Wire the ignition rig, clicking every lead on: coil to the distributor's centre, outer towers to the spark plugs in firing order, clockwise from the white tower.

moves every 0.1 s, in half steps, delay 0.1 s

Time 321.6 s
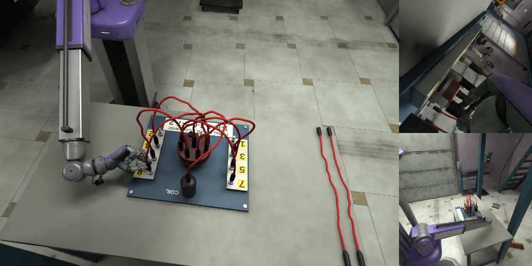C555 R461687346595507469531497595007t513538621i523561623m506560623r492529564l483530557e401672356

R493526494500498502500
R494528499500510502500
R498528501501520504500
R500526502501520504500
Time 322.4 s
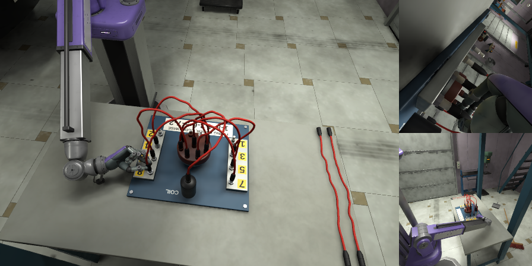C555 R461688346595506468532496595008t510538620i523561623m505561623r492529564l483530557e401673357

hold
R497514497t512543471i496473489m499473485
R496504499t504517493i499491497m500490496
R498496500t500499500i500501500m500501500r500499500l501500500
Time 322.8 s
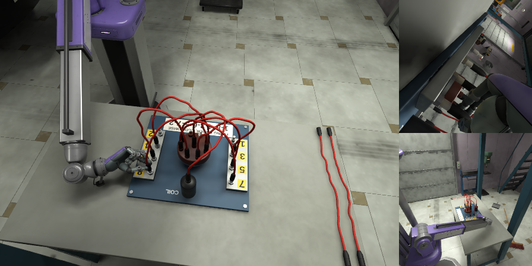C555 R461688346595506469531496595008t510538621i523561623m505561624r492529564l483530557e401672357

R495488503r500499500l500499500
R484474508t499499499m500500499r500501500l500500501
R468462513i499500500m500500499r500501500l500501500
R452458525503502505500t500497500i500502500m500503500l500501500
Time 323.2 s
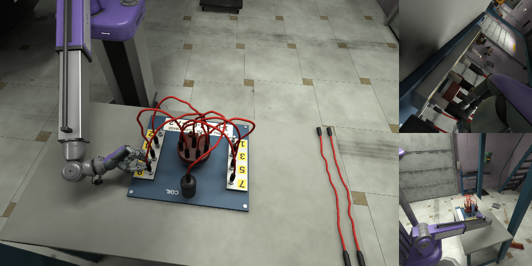C555 R459685346595507469531496595011t510536621i523563623m505562624r492528565l483530557e400669359

R449460539510506511500t502492501i500506500m500506500r500500504l500500506
R464472555522510520500t503490501i501509500m501508500r499501507l500500505
R485488568532514529500t504492501i500506500m501505499r499501505l500501509
R495498579539518534500t503496501i500502500m501502500r499500503l500501505
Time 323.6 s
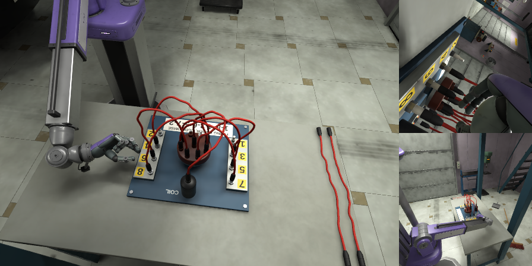C555 R450678356591522465538490592026t512528621i523570623m506569623r492529570l482530561e392657373

R498498584540520539500i500499500m500499500r500501503
R499498586541522541500i500498500r500501503l500501502
R499500586543522542500r500501503l500501502
R499502588546524540500r500501503l500501502
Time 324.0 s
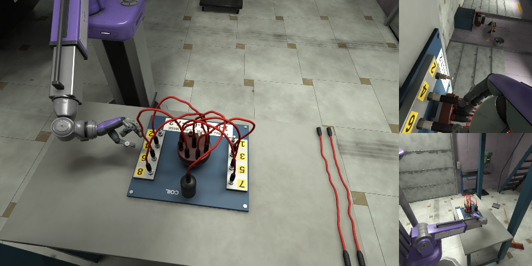C555 R449680373574557464556478579028t515526622i523570623m506569623r492531574l482531566e395645393

R499502586544524540500r500501503l500501502
R501504581540522539500r500500503l500501504
R501504572537520534500
R501504562532518529500
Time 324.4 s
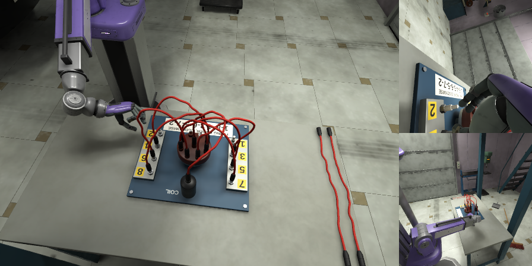C555 R448682389550582473574475563028t515526622i523569623m506569623r492531577l482532568e399638406

R500502551525516523500
R499500529515508514500
R498498510
hold
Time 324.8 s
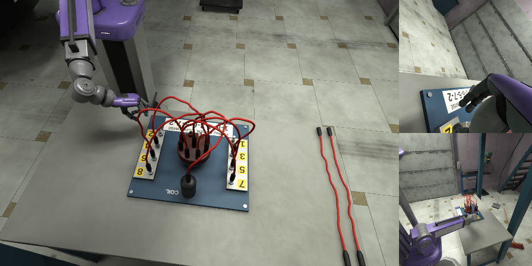C555 R448683400533593485584479550028t515526622i523569623m506569623r492531578l482533570e403634414

hold
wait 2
R500500502
hold
R498500500
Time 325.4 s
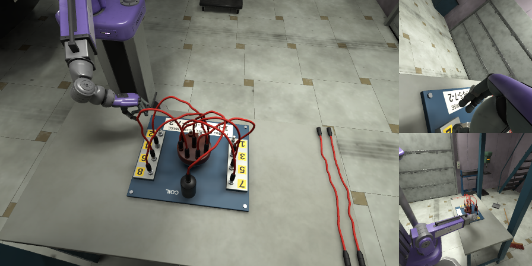C555 R448683400533593485584479550028t515526622i523569623m506569623r492531578l482533570e404634414

hold
hold
hold
B500501500
B498504500
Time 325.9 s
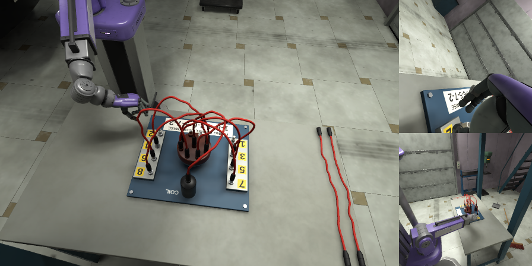C555 R448683400533593485584479550028t515526622i523569623m506569623r492531578l482533570e404634413

B497509500
B495515500
B493520500
B492524500
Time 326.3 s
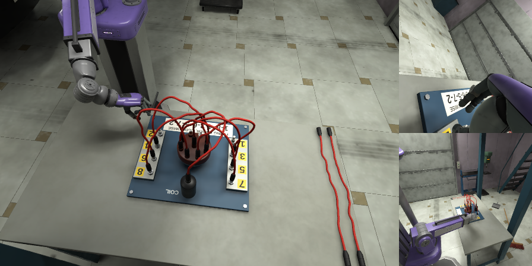C555 R451683401533593485584478550028t515526622i523569623m506569623r492531578l482533570e407634414

B490528500
B488533500
B487538500
B486541500
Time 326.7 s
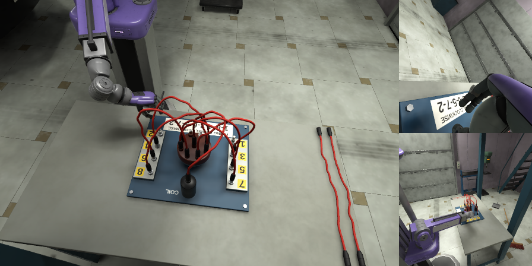C555 R464683404533593485584478550028t515526622i523569623m506569623r492531578l482533570e420634417

B485545500
B484548500
B482551500
B481554500
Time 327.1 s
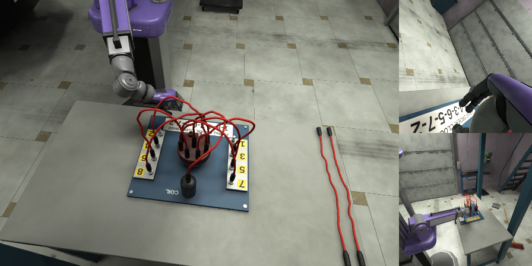C555 R484683408533593485584478550028t515526622i523569623m506569623r492531578l482533570e440634421

B481556500
B480559500
B479561500
B479561500
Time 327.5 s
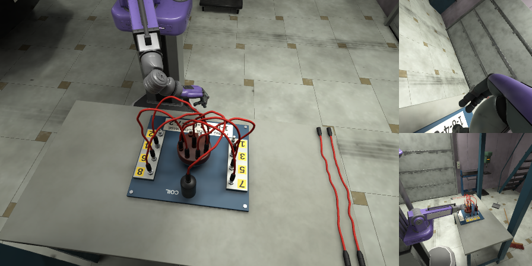C555 R510683413533593485584478550028t515526622i523569623m506569623r492531578l482533570e466634427

B479562500
B479562500
B478563500
B478562500
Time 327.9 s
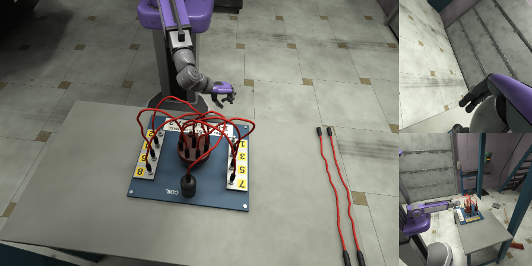C555 R538683420533593485584479550028t515526622i523569623m506569623r492531578l482533570e494634433

B479561500
B480560500
B480558500
B480557500
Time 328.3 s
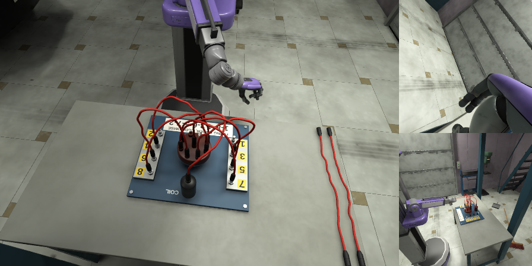C555 R566683426533593485584479550028t515526622i523569623m506569623r492531578l482533570e522634440

B481554500
B482552500
B483549500
B485545500
